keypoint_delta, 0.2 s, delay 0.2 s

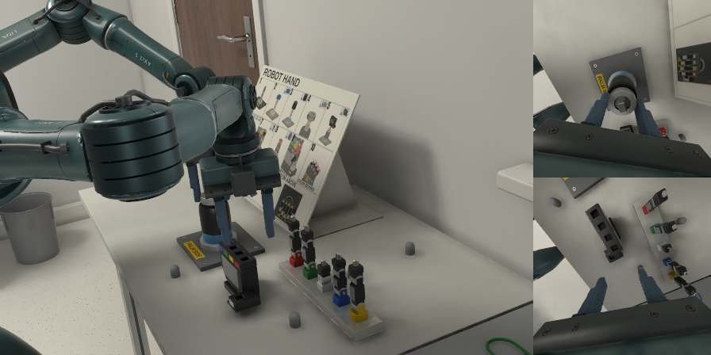R -71 420 881, 1 100 1, 99 -1 17, 56. L -149 453 1131, 0 100 0, 100 0 -6, 45. Base. Camera 567, -4 36 93, 99 10 0

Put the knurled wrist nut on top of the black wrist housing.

R500500500 L499503499467500459534500542 B500500500
